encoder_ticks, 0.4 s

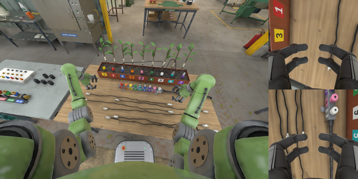R joints 29 -18 70 66 83 -150 51, 475 -316 908, 20 28 -94, 97 -18 16, 25, tips 18 -20 130, 18 20 131, -18 20 131, -18 -20 131. L joints 26 13 42 57 66 -129 23, 600 351 896, 29 -24 -93, -95 3 -30, 24, tips 18 20 130, 18 -20 130, -18 -20 130, -18 20 131. Torso joints 685. Base. Head 0 55. Camera 106 0 1521, 57 0 -82, 0 -100 0
2377,1846,2841,2795,2997,346,2629,25,18,-20,130,18,20,131,-18,20,131,-18,-20,131,2338,2201,2532,2700,2804,584,2310,24,18,20,130,18,-20,130,-18,-20,130,-18,20,131,685,0,0,2048,2049,2673

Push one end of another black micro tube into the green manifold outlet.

2269,1813,2839,2789,2775,353,2630,24,18,-20,130,18,20,131,-18,21,131,-18,-20,131,2357,2321,2446,2600,2649,518,2224,24,18,21,130,18,-20,130,-18,-20,130,-18,20,130,687,0,0,2048,2048,2673
